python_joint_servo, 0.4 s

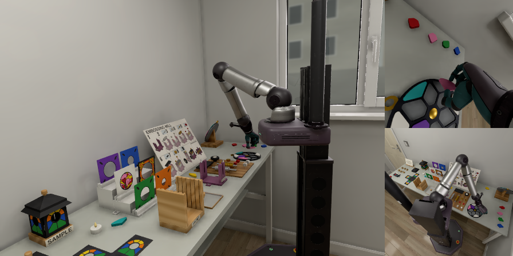R joints 30 63 -37 116 -147 4 -141, 174 -406 41, -2 4 -100, -49 -87 -3, 14, tips 17 27 107, 17 66 108, 7 45 63, -10 42 56, -22 42 51. Torso joints 775. Base. Camera 258 1208 485, 18 -97 -18, -98 -17 -6
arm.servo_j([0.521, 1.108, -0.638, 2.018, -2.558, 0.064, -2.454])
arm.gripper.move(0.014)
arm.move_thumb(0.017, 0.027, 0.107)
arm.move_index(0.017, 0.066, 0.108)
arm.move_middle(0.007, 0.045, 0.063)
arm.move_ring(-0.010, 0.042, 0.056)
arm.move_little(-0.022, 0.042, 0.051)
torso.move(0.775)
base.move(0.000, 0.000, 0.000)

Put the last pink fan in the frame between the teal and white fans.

arm.servo_j([0.622, 1.095, -0.536, 2.030, -2.660, 0.191, -2.521])
arm.gripper.move(0.000)
arm.move_thumb(0.017, 0.030, 0.105)
arm.move_index(0.018, 0.059, 0.105)
arm.move_ring(-0.011, 0.043, 0.056)
arm.move_little(-0.021, 0.041, 0.052)
